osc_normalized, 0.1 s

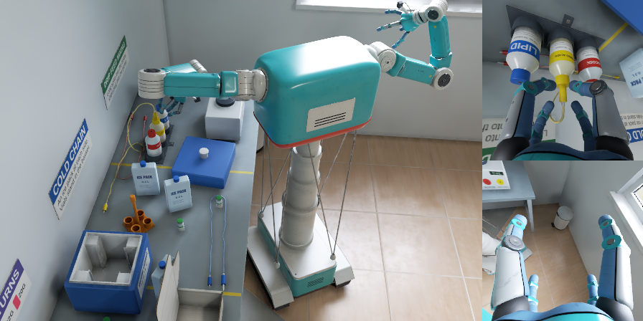R 178 -438 412, 67 33 -67, 18 -94 -29, 126, tips 0 -73 123, 72 0 123, 0 72 123, -72 0 123. L 296 511 176, 5 63 -78, -78 -46 -42, 37, tips 0 22 123, 22 0 123, 0 -29 123, -29 0 123. Base. Camera -1317 828 1485, 66 -27 -70, -37 -93 0

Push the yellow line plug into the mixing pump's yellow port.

[0.000, 0.000, 0.000, 0.000, 0.000, 0.000, -1.00, 0.000, 0.000, 0.000, 0.000, 0.000, 0.000, 0.000, 0.000, 0.000, 0.000, 0.000, 0.000, -0.004, -0.030, 0.017, -0.010, 0.039, -0.043, 0.47, 0.000, 0.000, 0.000, 0.000, 0.000, 0.000, 0.000, 0.000, 0.000, 0.000, 0.000, 0.000, 0.000, 0.000, 0.000]
